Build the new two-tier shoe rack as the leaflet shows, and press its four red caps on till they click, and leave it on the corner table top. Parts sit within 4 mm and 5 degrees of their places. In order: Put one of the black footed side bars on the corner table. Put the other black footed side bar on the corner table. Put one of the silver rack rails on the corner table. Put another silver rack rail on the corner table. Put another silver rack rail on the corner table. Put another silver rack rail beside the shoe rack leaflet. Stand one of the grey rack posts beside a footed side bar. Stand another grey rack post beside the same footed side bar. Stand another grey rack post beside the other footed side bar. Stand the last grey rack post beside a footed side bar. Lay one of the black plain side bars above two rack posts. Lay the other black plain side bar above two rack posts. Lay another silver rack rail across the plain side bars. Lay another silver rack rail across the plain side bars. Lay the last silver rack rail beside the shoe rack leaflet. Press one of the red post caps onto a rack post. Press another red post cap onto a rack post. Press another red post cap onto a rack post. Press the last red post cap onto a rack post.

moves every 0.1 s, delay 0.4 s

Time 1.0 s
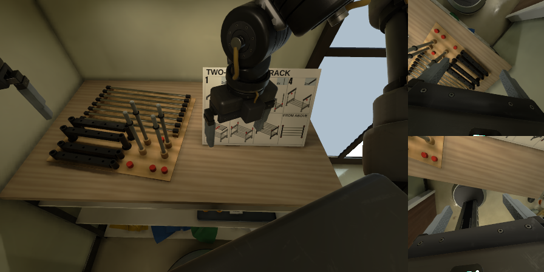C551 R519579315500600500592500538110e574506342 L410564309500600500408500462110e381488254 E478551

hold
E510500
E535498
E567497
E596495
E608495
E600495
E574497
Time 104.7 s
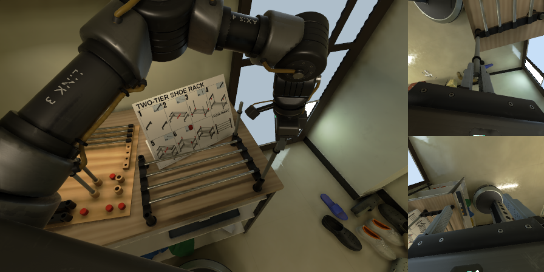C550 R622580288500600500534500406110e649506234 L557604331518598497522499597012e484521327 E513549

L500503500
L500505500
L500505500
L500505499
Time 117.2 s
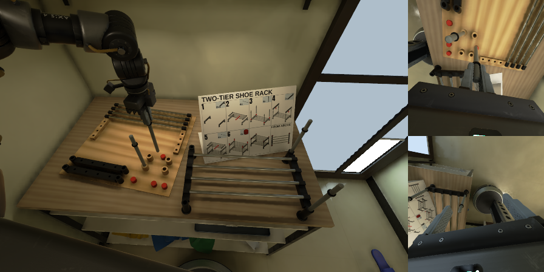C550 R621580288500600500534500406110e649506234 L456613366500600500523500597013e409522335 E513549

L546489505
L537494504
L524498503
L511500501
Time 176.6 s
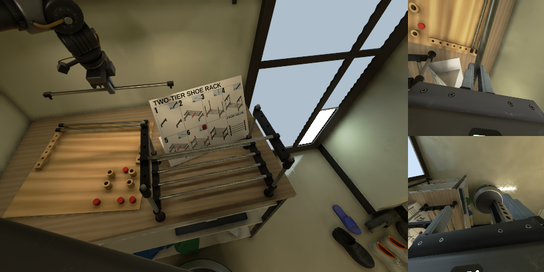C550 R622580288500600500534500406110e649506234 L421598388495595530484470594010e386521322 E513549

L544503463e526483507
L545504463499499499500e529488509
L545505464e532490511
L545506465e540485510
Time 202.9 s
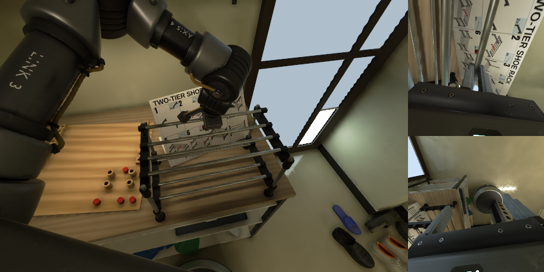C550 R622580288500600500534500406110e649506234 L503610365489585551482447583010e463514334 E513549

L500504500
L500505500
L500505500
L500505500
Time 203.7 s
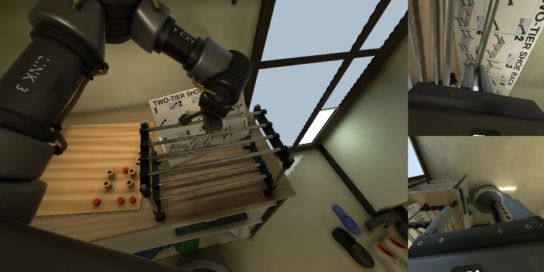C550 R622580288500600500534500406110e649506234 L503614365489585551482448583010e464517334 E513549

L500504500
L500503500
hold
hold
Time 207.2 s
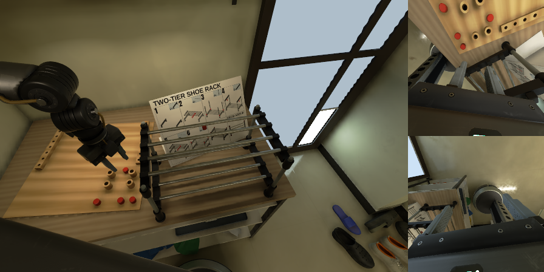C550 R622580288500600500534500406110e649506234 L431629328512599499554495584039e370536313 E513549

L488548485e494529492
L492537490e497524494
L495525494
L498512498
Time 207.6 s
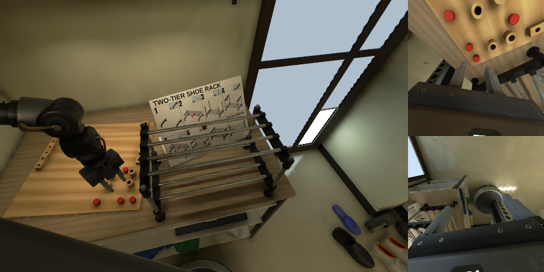C550 R622580288500600500534500406110e649507234 L424654319511599491562500579039e366553310 E513549

hold
hold
hold
hold
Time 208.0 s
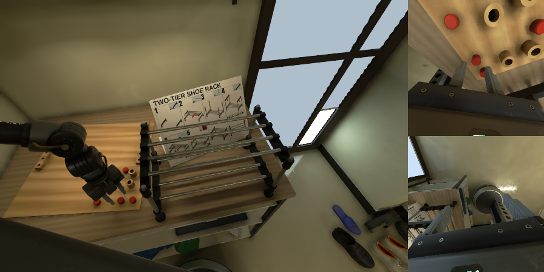C550 R622580288500600500534500406110e649507233 L421665316512599491562500579039e366561309 E513549

L500508500
L500516500
L500519500
L500515500
L500509500
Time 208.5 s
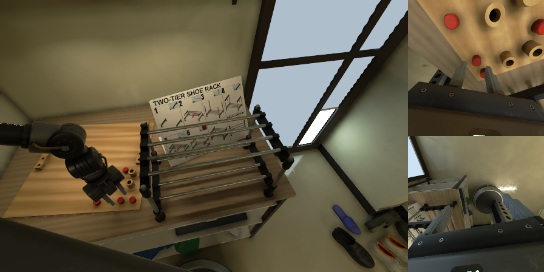C550 R622580288500600500534500406110e649507234 L421667316512599491561500579039e366561309 E513549

hold
hold
L501499500500500500460
hold
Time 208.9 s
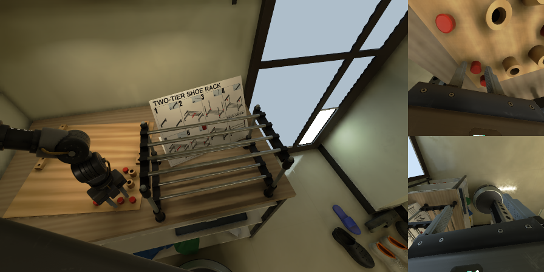C550 R622580288500600500534500406110e649507234 L421673316511599491561500579039e367564310 E513549

L500500500
hold
hold
hold
hold
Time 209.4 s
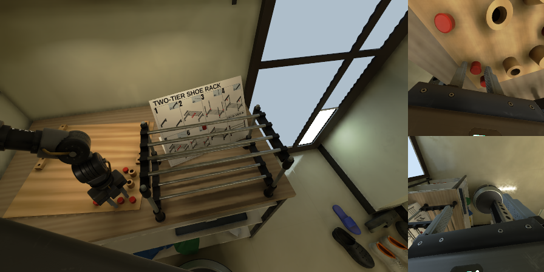C550 R622580288500600500534500406110e649507234 L422673316511599491561500579024e367565310 E513549

hold
L500494500
L501487501
L504476508
L509467515
L512460521
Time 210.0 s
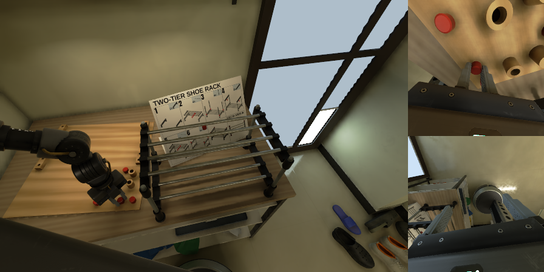C550 R622580288500600500534500406110e649507234 L421673316511599491561500579022e367564310 E513549

L512457523
L511455524e506474509
L510454522e507472509
L510454522
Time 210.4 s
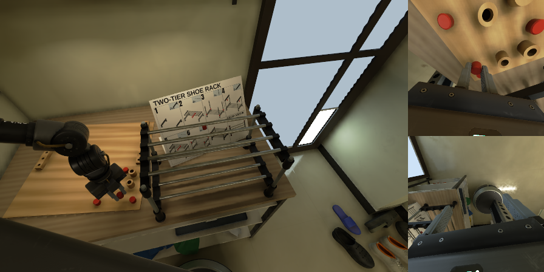C550 R622580288500600500534500406110e649507234 L424661320512599491561500579022e367558311 E513549

L509454522
L508454522
L508454523e512469507
L510456524e514467508
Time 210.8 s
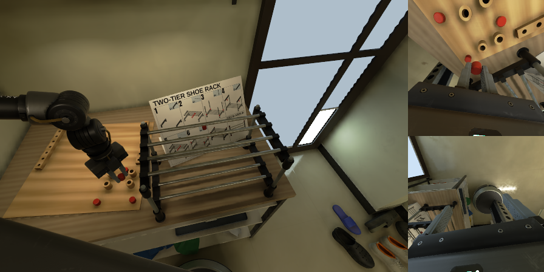C550 R622580288500600500534500406110e649507234 L428642330512599491561500579022e370547314 E513549

L512458526e519464509
L517463529e526466513
L522468533e531473517
L527479534e534483520
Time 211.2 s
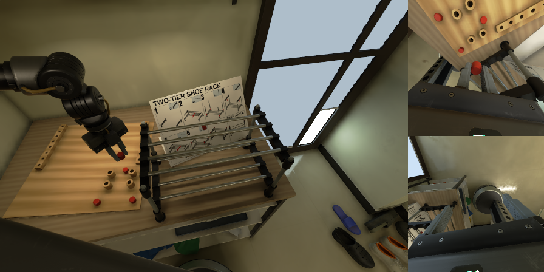C550 R622580288500600500534500406110e649507234 L432623339512599491561500579022e374535317 E513549

L529487534e536489521
L522497525e528495516
L514503516
L506504506
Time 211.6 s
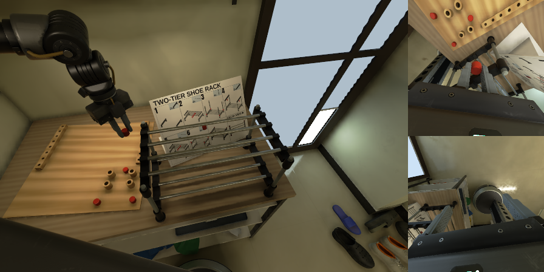C550 R622580288500600500534500406110e649507234 L440608352511599491561500579022e386524324 E513549

hold
hold
L500500500
hold
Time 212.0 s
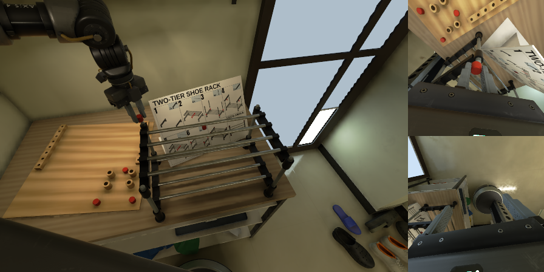C550 R621580288500600500534500406110e648506233 L448607361511599491561501579022e395523329 E513549

L501501501
L501503500
L500505500
L500505500
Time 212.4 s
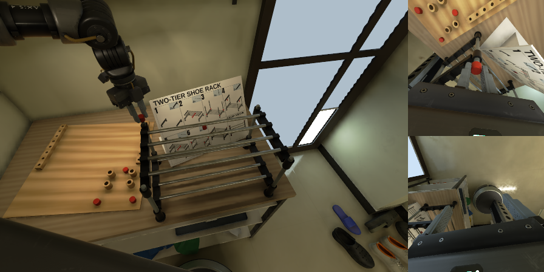C550 R622580288500600500534500406110e649506234 L448607361512599491561500579022e395523329 E513549

L500505500
L500505500
L500505500
L499505499
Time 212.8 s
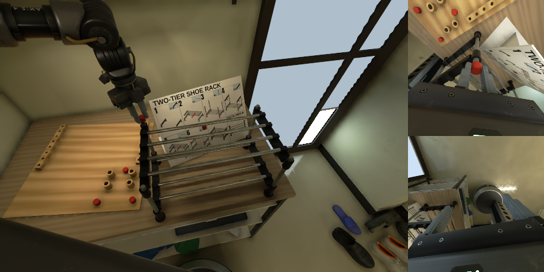C550 R622580288500600500534500406110e649506234 L448608362512599491561500579022e395524329 E513549

L499506499
L500505500
L500505500
L500505500
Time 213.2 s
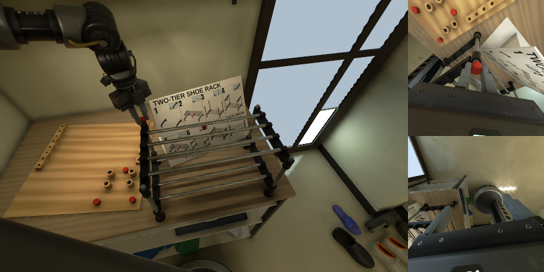C550 R622580288500600500534500406110e649507234 L448611362512599491561500579022e395525330 E513549

L500505500
L500508500
L499509500
hold
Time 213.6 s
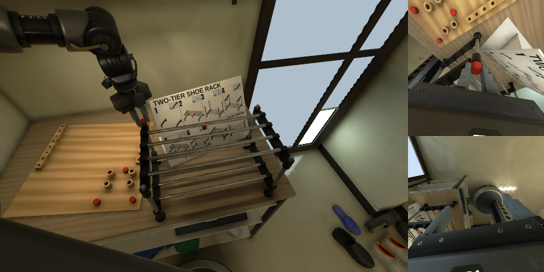C550 R622580288500600500534500406110e649506234 L448613362512599491561500579022e395526330 E513549

hold
L499506501
L499504501
L499502500
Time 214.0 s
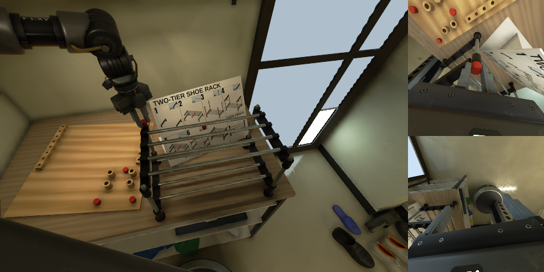C549 R622580288500600500534500406110e649507234 L448613362512599491561500579022e395527331 E513549

L499500500
L500498500
L500497500
hold
hold
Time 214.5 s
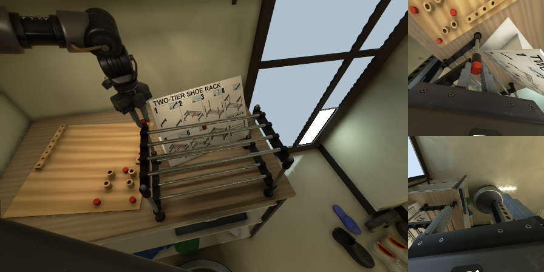C550 R622580288500600500534500406110e649506234 L448613361511599491561500579022e395526330 E513549

hold
hold
L500501500
L500502500500500499518
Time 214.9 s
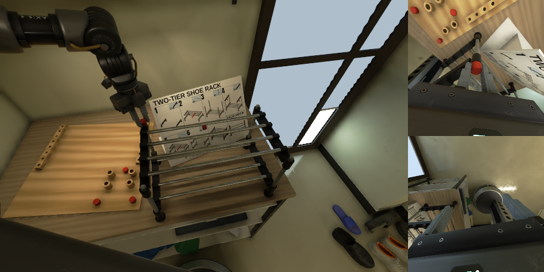C550 R622580288500600500534500406110e649506234 L448612361511599491561500579022e395526330 E513549

hold
hold
hold
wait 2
L500489500
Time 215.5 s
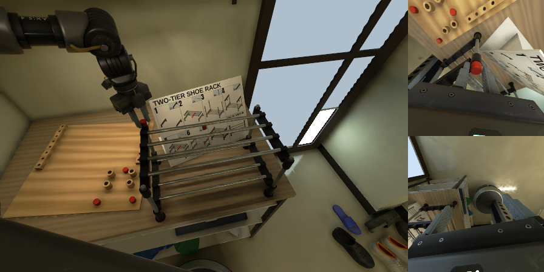C550 R622580288500600500534500406110e649506234 L448613362512599491561500579039e395527330 E513549

L498480498500501500500
L489479490499504500500
L477487479497506499500
L466497470496509498500
L460508466496511497500e464506476
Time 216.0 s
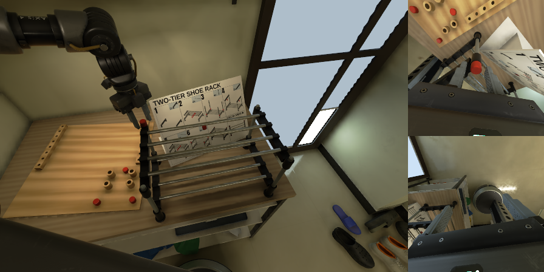C550 R622580288500600500534500406110e649506233 L448610361512599491562499579040e394524329 E513549

L461521466496512497500
L466532468496512498500
L471539471495513498500
L474542474495513498500
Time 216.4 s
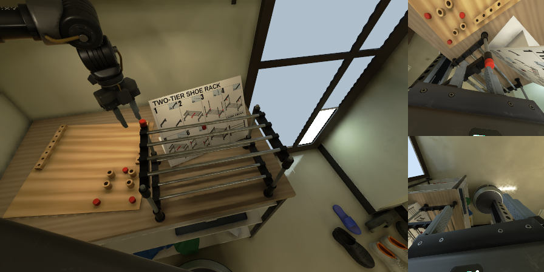C550 R621580288500600500534500406110e648507234 L440605354513598487568501573040e385524323 E513549

L475545475496512498500
L475545475496512498500
L475544475496512497500
L475545475496512497500
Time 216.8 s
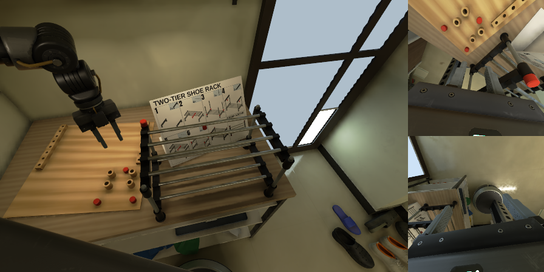C550 R622580288500600500534500406110e649507234 L426617341514597479580502560040e374531316 E513549

L475544475496512497500
Re500500500 L474543475496512498500e492528491
L474542476497511498500e492530489
L476540476497510498500e494528492
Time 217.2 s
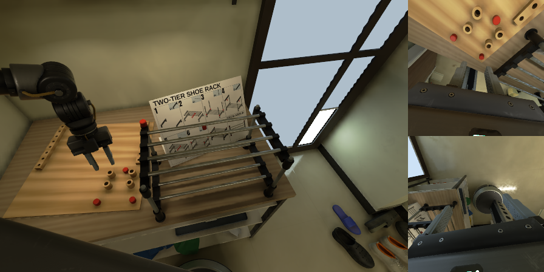C550 R622580288500600500534500406110e649507234 L414639329512594469590502543040e368544312 E513549

L482532482498508498500
L489521489499505499500
L495510496
hold
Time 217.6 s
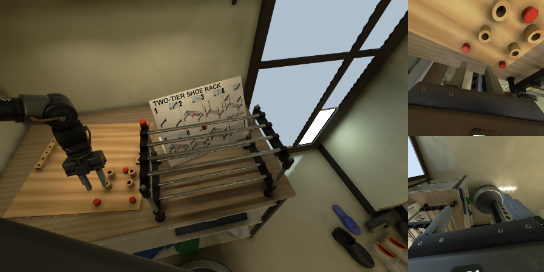C550 R622580288500600500534500406110e649507234 L403657318510592462596501527040e365556308 E513549

hold
hold
hold
L500509500
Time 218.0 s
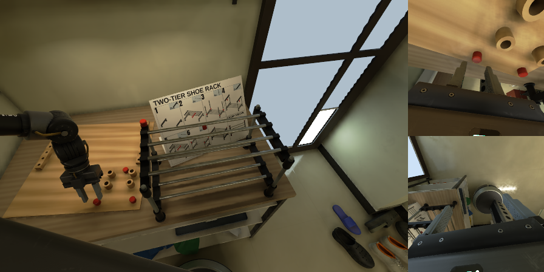C550 R622580288500600500534500406110e649506234 L399665314509591460598500520040e365559308 E513549

L500517500
L500518499
L501514500
L500508500
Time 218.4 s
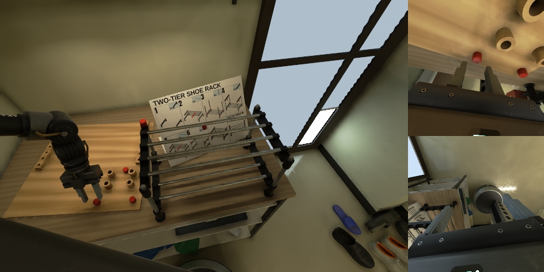C550 R622580288500600500534500406110e649506234 L399665315509591460598500521040e365559308 E513549

L500503500
hold
L500500500500500500460
L500500500
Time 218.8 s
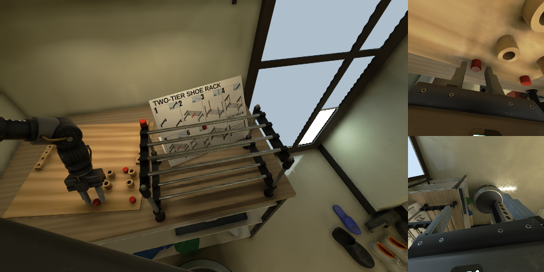C550 R622580288500600500534500406110e649506233 L399672314509591460598500521040e367563310 E513549

hold
hold
hold
hold
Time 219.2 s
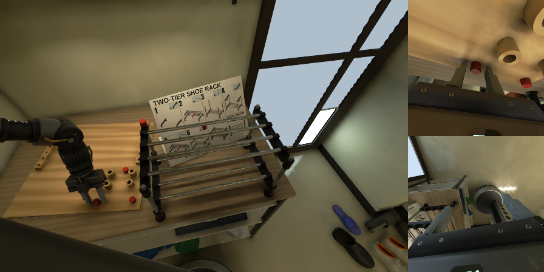C550 R622580288500600500534500406110e649506234 L399672314509591460598500521040e367563310 E513549

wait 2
L500494500
L502487500
L510475498
L520466495
